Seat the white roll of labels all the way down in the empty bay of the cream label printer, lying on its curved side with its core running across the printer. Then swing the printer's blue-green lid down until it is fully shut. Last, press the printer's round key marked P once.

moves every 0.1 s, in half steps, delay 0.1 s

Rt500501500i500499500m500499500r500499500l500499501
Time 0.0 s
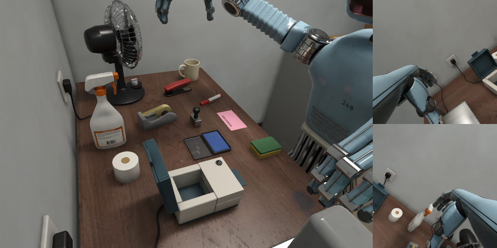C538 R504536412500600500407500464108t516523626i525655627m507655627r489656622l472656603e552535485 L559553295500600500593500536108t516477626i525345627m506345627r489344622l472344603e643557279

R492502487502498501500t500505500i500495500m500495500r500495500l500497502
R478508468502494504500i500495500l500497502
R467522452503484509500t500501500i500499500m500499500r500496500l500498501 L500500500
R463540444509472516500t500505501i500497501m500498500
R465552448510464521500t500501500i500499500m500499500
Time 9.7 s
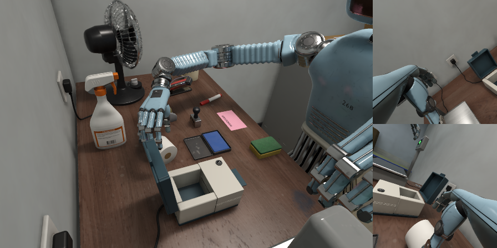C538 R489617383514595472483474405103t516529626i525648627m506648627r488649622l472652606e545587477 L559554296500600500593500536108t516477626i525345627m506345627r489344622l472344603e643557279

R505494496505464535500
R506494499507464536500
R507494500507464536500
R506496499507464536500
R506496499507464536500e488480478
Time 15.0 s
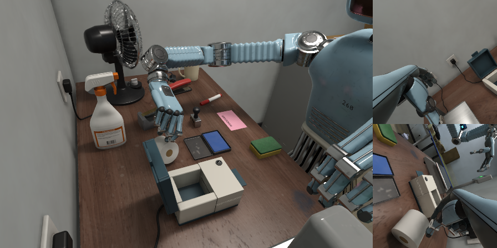C538 R491612379465591476558501418004t518566628i518601625m507570577r491563559l478562552e539580464 L559554295500600500593500536108t516477626i525345627m506345627r489344622l472344603e643557279

R524464461t498502500i499500504m500498506r500500513l502498511e497488501
Ri499500503
hold
R502500501500500500500
Rt497500500
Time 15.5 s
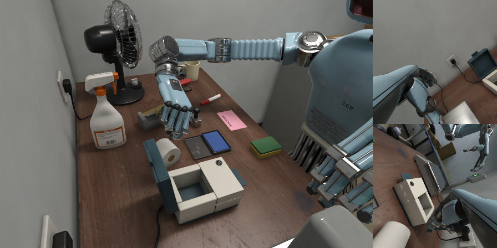C538 R496604372464591478552500415000t519575627i518596628m506567580r491563571l480560562e538577464 L559554295500600500593500536108t516477626i525345627m506345627r489344622l472344603e643557279

R500498500t497504500i499505500
Rt497495502i500510500
Rt497478501i499527499m500502501
Rt497465501i499532499
Rt499467501i500533502m500501500
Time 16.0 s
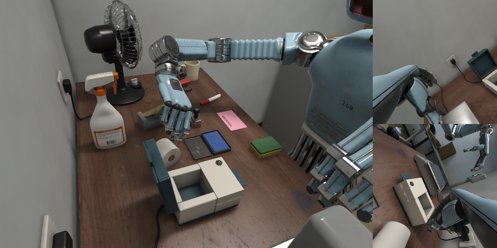C538 R496604371464591478552500415001t518571628i518609628m506568582r491563571l480560562e538576464 L559554296500600500593500536108t516477626i525345627m506345627r489344622l472344603e643557279

Rt500468499i500530500
Rt500477498
Ri499512498m501500500
Rt500494498
Rt500498499
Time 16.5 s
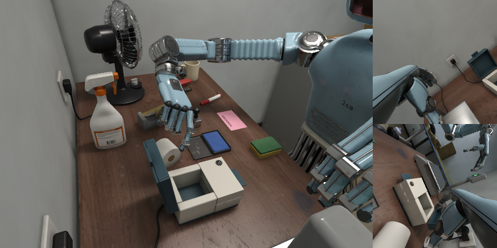C538 R496604371464591478552500415070t516525627i517652628m507569582r491563571l480560562e538576464 L559554295500600500593500536108t516477626i525345627m506345627r489344622l472344603e643557279

Rt500498499i500501500
Rt500499500
Rt500502500i500498500
R498514506500496500500t500509502i500488500
R493532517500492500500t500514502
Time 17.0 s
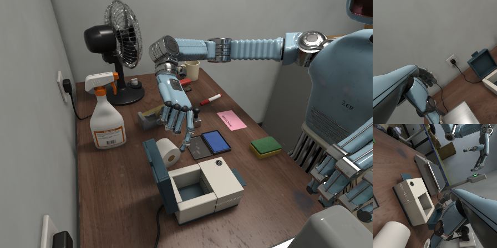C538 R496604372464591478553500415070t516524627i516653628m507569582r491563571l480560562e538576464 L559554295500600500593500536108t516477626i525345627m506345627r489344622l472344603e643557279

R488552525500488500500t500509500i500489500
R485564533498482499500t500511499i500495500
R486562532500486500500i500495500
R492550523t500505499i500499500
R496534514t500499500i500493501m500500498r500500498l501500499
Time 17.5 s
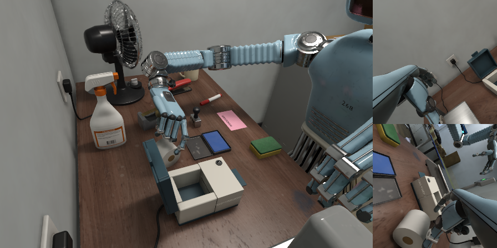C538 R492619379467591473562500422048t516539628i516638628m507569582r491563571l480560562e539583461 L559554295500600500593500536108t516477626i525345627m506345627r489344622l472344603e643557279

R497524508t500500499i500495500m499500500r499500500l501500500
R499514504500500500500t500505499r500500501
Ri500498499m500500501r500500501
R500500500
Rt500502500i500494500m501500499r500500499
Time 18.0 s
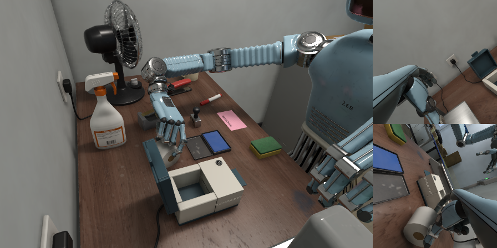C538 R492624380467591474562500422039t516545628i516632627m507569582r491563572l480560563e539585462 L559554296500600500593500536108t516477626i525345627m506345627r489344622l472344603e643557279

Rt500502500m500499496r500499496l501500496
hold
Rt499503500i500498500m500499496r500500496l501500496
Rt499504500i500496500m500499496l500501498
hold
Rt500505500i500495500
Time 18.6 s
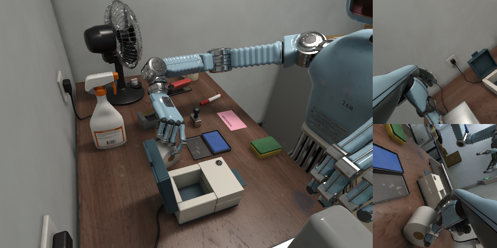C538 R492624380467591474562500422034t516548628i516627627m507569579r491563567l480561558e539585462 L559554296500600500593500536108t516477626i525345627m506345627r489344622l472344603e643557279

Rt500505500i501494500m501499497
Rt500505500i501493500m501499497
Rt499506500i500492500m501499497r499501499
Ri500491500m500499496
Rt499507500i501490500r499500498l501500499
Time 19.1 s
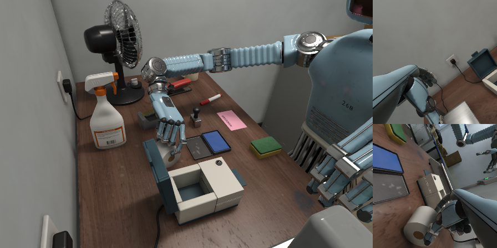C538 R492624380467591474562500422032t517549628i516626627m507569578r491563566l479561557e539585462 L559554296500600500593500536108t516477626i525345627m506345627r489344622l472344603e643557279

hold
Rt499507500i501489500m501499496r500500498l501500499
R501500498
Rt499508500i501487499r500501498l501500499
hold
Rt499510500i501486499m500499496l500500499
hold
Rt499511500i501485499r500500498l501500498
Ri501484499m501499496
hold
Rt500513500i502482499m501499496r499501499l500501499
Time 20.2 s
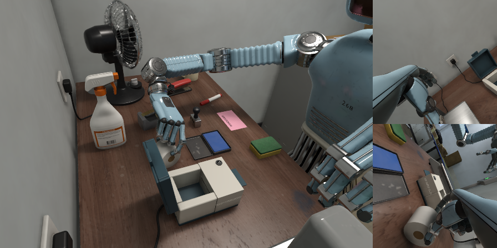C538 R492624380467591474562500422031t517550628i516626627m507569573r491563561l479561554e539585461 L559554296500600500593500536108t516477626i525345627m506345627r489344622l472344603e643557279

hold
Rt499514500i502481499m500499496r499501498l500500499
hold
R503486499t499515500i502479499m500500496l501500499
R504466498
R508438484i502478498m501500496r500501499l500501498e493468503
R518420466t501517499i502480497r500501498
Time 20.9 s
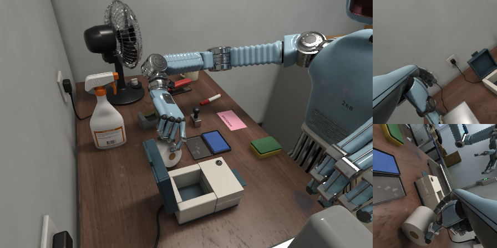C538 R492619379467591474562500422016t517559629i518611627m506570570r490564559l479562552e539584462 L559554296500600500593500536108t516477626i525345627m506345627r489344622l472344603e643557279

R527420448500506500500t500523495i501481496
R537432434500514500500t499505499i498503502m501498502r500499502l501499502
R531456446500512500500t498503500i499499503m500497513r500498514l502498512
R516484477498506499500t498500500i500498503
Ri500496501
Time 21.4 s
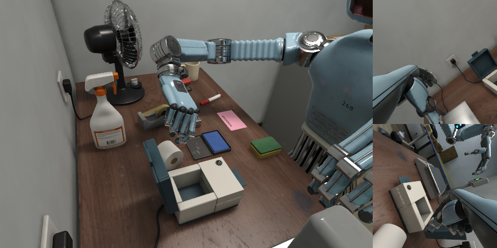C538 R500602366465591477556501417000t519571628i517600627m507570573r491562567l479560559e537576460 L559554295500600500593500536108t516477626i525345627m506345627r489344622l472344603e643557279

R499500502t497504499i500495500
Rt497508499
Rt497506499
Rt497497500i498513499m501501503
Rt498484501i499523500m500500504
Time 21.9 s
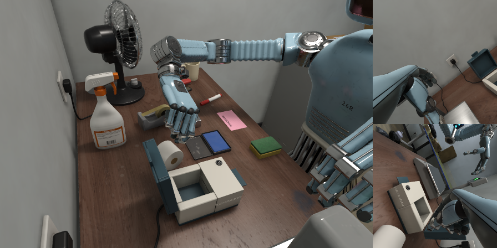C538 R499602366465591476556500417000t519577627i517598628m506569578r490563572l479561563e537577460 L559554296500600500593500536108t516477626i525345627m506345627r489344622l472344603e643557279

Rt498473501i498532499
Rt498466501i500531502
Rt499466500i501530499
Rt500472498
Ri500513498
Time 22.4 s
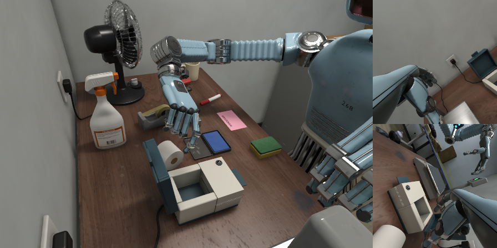C538 R499602366465591476556500417056t516535629i516646629m506569581r490563572l479561563e537577460 L559554296500600500593500536108t516477626i525345627m506345627r489344622l472344603e643557279

Rt500492498i500507499
hold
Rt500498499
Rt500499499
hold
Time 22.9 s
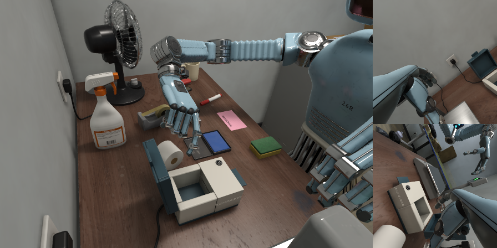C538 R499602366465591476556500417073t516522626i517655627m506569581r490563572l479561563e537577460 L559554296500600500593500536108t516477626i525345627m506345627r489344622l472344603e643557279

R496504509498500499500t500508501i500495500
R489512527495498497500t500508502
R483528539490494493500t500509501i500488500
R479548546483490489500t500512500i500488500
R480564540482490488500i500493501
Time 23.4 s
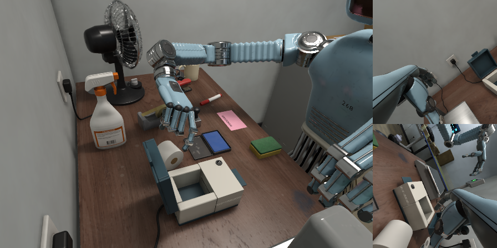C538 R497607372470590470558493419058t517533628i517645627m506569581r490563572l479561563e538580462 L559553295500600500593500536108t516477626i525345627m506345627r489344622l472344603e643557279

R486572529487494491500t500503500i500497502m501500499r500500499l501500499
R491568518t500497499i500496500m501500500r500501500l501500500
R496554509t500503498i500497499
R499538504501500498500t500508499i500497499
R501526503t500504500i500496500
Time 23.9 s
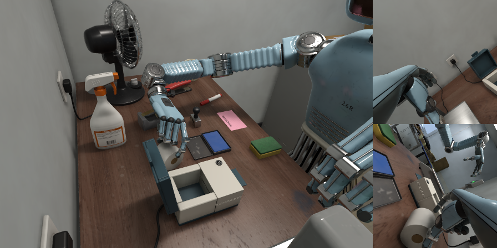C538 R494623377476589461561483422048t516539627i517637628m507569581r491563572l480561563e540590461 L559554295500600500593500536108t516477626i525345627m506345627r489344622l472344603e643557279

R500514500t500505500
Rt500501500i500499500m500499499r500500499l500500499
Ri499500500m500499496r500500496l501500497
Rt499500500i500499500l501500496
R502500501i500499500m500499496r500500496
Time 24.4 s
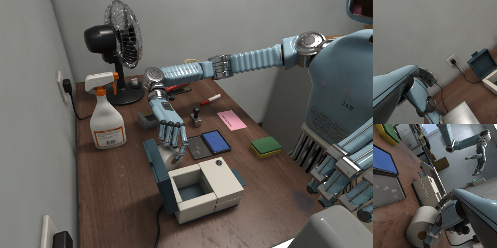C538 R494626378477589462561482422043t517543628i516634628m507569580r491563569l480561561e541592460 L559554295500600500593500536108t516477626i525345627m506345627r489344622l472344603e643557279

Rt499503500i500498500m500499496r500500496l500500497
R500500500t500503500i500498500m500499496l500500497
Ri500498500m500499496
Rt500503500i500498500
Ri500498500
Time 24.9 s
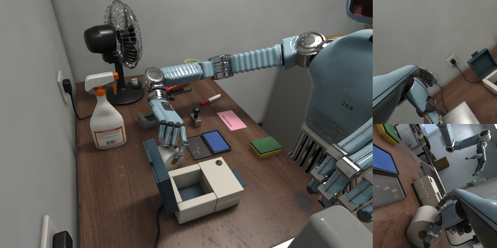C538 R494626378477589462560483422039t517545628i516631628m507569576r491563565l479561557e541592460 L559554295500600500593500536108t516477626i525345627m506345627r489344622l472344603e643557279

Rt500503500i500498500
Rt499508500i500490500
Rt499514501i501482500m500499497r499501498l501500499
Rt500516500i502479499m500499496r499500497l501501497
Rt500514500r499500496
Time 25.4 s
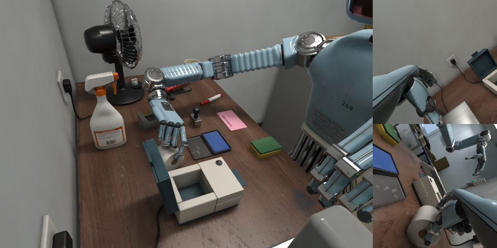C538 R494626378477589462561482422032t517551629i516628628m507570574r491563564l479561556e541592460 L559554295500600500593500536108t516477626i525345627m506345627r489344622l472344603e643557279

Rt500514499i502477498m501500496r500500496l500500497
Rm501500496r500501497l500500497
Rl500501498
hold
Rm500499496r499501499
R502498501
R500494500
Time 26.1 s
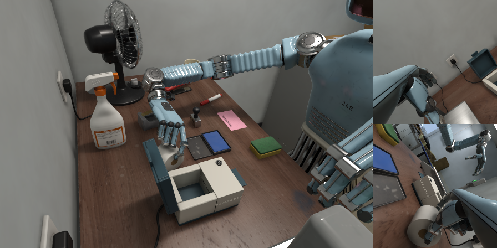C538 R494626378477589462561482422031t517552628i516628628m507570570r490564559l478563552e541592460 L559554295500600500593500536108t516477626i525345627m506345627r489344622l472344603e643557279

R500488500
R501486498
R502488501
Re497490505
R502496501
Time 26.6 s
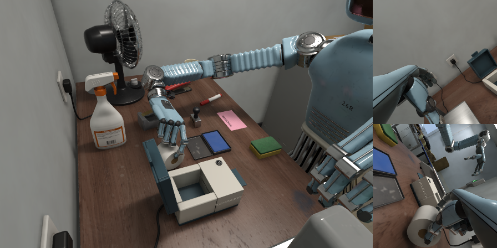C538 R494624378477589462561483422031t517552628i516628628m507570568r490564558l478563551e541591460 L559554295500600500593500536108t516477626i525345627m506345627r489344622l472344603e643557279

R500496500
hold
hold
R502486501
R503470499
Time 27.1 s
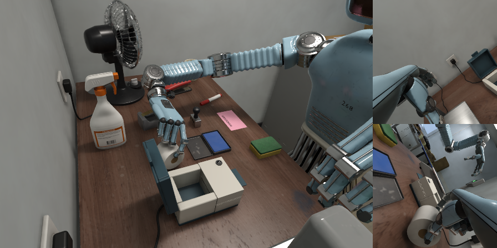C538 R494624378477589462561483422031t517552628i516628628m507570568r490564558l478563551e540590460 L559554295500600500593500536108t516477626i525345627m506345627r489344622l472344603e643557279

R506452492502502501500
R511440483503504502500
R516436472503506502500
R520438463505510503500
R524448453507512504500
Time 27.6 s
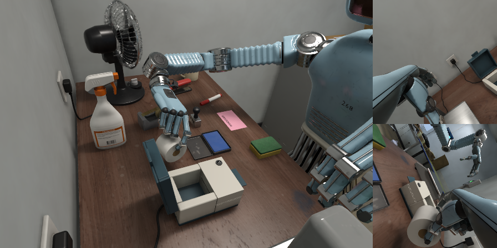C538 R496612374474590465558485420031t517552628i516628628m507570568r490564558l478563551e539585462 L559554295500600500593500536108t516477626i525345627m506345627r489344622l472344603e643557279

R528454447507512504500
R532464442507512504500e491472492
R534472439507512504500e492472487
R535480437507512504500e493478478
R535488434507512504500e493480471
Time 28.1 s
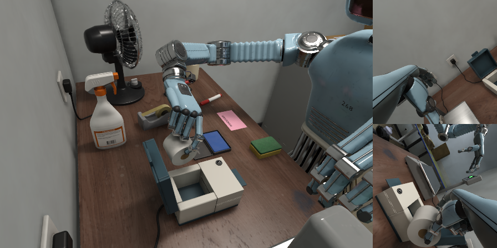C538 R503601359467591475549494413031t517552628i516628628m507570568r490564558l478563551e537578461 L559554295500600500593500536108t516477626i525345627m506345627r489344622l472344603e643557279

R533498436505512503500e492484468
R530508441505510503500
R525514456
R516514472499502502500
R509510487
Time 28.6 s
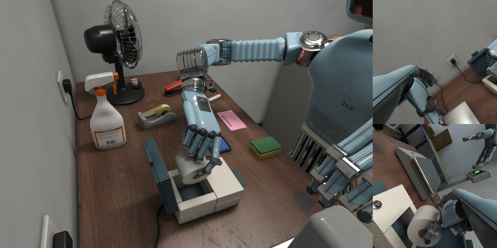C538 R511601344462591484540501409031t517552628i516628628m507570568r490564558l478563551e535574452 L559554295500600500593500536108t516477626i525345627m506345627r489344622l472344603e643557279

hold
hold
hold
hold
R500512500
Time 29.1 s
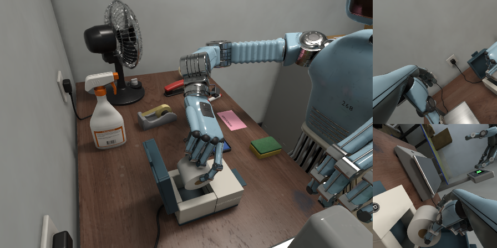C538 R512603342462591483540500408031t517552628i516628628m507570568r490564558l478563551e535575451 L559554295500600500593500536108t516477626i525345627m506345627r489344622l472344603e643557279

R500530500502500501500
R502546501
R502550501
R502544501
R500534500t499510500i501483500
